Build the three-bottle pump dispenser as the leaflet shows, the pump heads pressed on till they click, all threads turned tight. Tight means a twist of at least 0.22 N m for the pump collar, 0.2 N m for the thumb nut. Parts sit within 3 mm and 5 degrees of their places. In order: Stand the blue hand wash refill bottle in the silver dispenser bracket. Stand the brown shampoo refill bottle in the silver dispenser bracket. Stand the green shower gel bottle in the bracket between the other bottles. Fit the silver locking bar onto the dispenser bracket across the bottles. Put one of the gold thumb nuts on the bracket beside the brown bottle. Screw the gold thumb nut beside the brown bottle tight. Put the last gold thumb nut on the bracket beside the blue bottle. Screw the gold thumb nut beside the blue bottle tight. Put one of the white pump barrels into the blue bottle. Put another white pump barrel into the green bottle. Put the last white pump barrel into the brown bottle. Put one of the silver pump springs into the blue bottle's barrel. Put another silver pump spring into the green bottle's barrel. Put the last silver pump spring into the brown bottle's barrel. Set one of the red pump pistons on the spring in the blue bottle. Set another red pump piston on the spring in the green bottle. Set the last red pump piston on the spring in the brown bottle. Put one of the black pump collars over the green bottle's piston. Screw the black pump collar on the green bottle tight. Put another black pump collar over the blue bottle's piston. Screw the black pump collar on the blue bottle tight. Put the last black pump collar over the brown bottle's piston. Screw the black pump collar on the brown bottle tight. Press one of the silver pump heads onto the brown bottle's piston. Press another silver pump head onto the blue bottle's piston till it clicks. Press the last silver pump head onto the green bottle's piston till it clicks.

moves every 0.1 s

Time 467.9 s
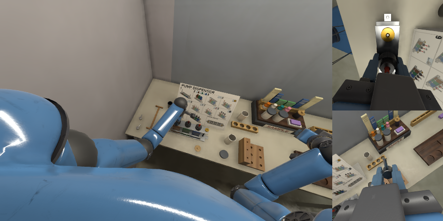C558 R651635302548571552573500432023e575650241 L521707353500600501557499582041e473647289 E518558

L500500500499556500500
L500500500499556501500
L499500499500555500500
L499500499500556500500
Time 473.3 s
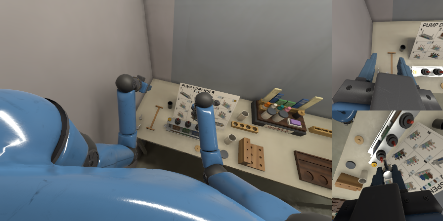C558 R546673344510599514445494584023e551647262 L469638379519574565591511461051e455650284 E518558

R451516519488462502500 L483486508501484484500
R454515518489464503500 L490492504501490491500
R458514517492466504500 L496497502
R466511514495472504500
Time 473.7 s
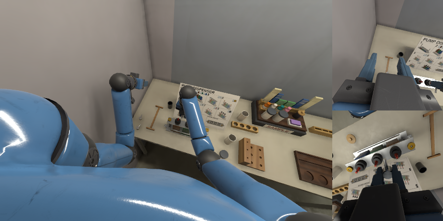C558 R526679352503600502410502544023e544640274 L466635381519570568596500473051e453650285 E518558

R476508509497481503500 L501499499500500500500
R486504505499489502500
hold
R500499501
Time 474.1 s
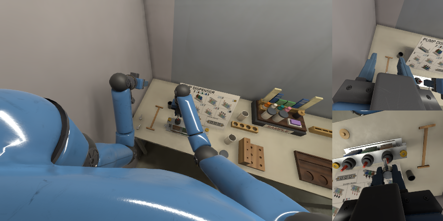C558 R521681354500600500405500530023e541637278 L466635381520570568596500473051e453650285 E518558

L500500500
hold
hold
R501509500
R501518501500500501500
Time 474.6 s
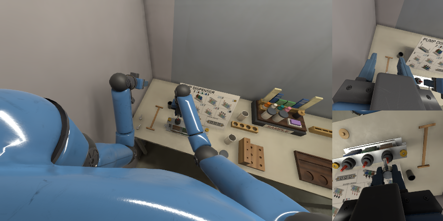C558 R521683354500600500405500531023e542638278 L466635381520570568596500473051e453650285 E518558

R501521501
R501519500
R500513499
R500507500
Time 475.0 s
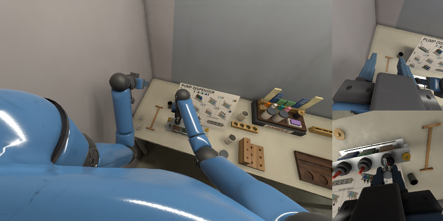C558 R521690354499600500405500531023e542638277 L466635381519570568596500473051e453650285 E518558

R500504500
R500503500
hold
hold
